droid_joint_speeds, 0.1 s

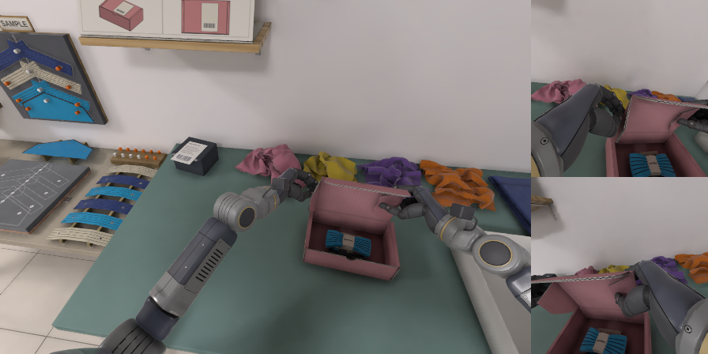R joints 75 61 -95 92 97 -18 20, 582 -212 946, 32 78 -54, 95 -23 22, 2, tips 13 43 119, 22 60 124, 5 60 123, -10 44 58, -22 42 51. L joints 15 29 -40 88 35 -38 43, 597 -48 945, 21 -82 -54, -97 -10 -22, 0, tips 15 -52 115, 22 -57 121, 6 -57 121, -10 -42 57, -22 -42 52. Torso joints 553. Base. Head 8 42. Camera 116 11 1421, 74 10 -67, 14 -99 0

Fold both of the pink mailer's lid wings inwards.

[0.16, -0.29, -0.01, 0.11, 0.00, 0.07, -0.44, 1.00, 0.000, 0.000, 0.000, 0.000, 0.000, 0.000, 0.000, 0.000, 0.000, 0.000, 0.000, 0.000, 0.000, 0.000, 0.000, 0.13, -0.23, -0.05, 0.14, 0.01, 0.20, -0.24, 1.00, 0.003, -0.010, -0.005, 0.000, 0.000, 0.000, 0.001, 0.012, -0.006, 0.000, 0.000, 0.000, 0.000, 0.000, 0.000, -0.001, 0.000, 0.000, 0.00, 0.00, 0.00]
